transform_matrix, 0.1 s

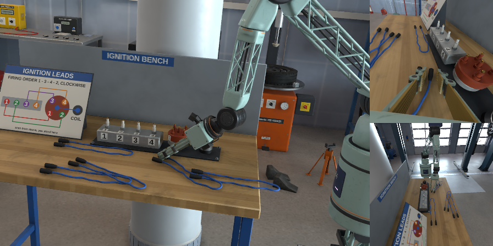R 855 114 29, 73 -26 -64, -33 -94 0, 34. Base. Camera 604 1558 692, 12 -93 -34, -99 -15 7
matrix: 0.600 -0.333 0.728 0.855 -0.211 -0.943 -0.257 0.114 0.772 0.000 -0.636 0.029; gripper: 0.034
base: 0.000 0.000 0.000

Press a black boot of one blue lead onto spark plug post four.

matrix: 0.601 -0.332 0.727 0.855 -0.212 -0.943 -0.256 0.114 0.771 0.000 -0.637 0.030; gripper: 0.000
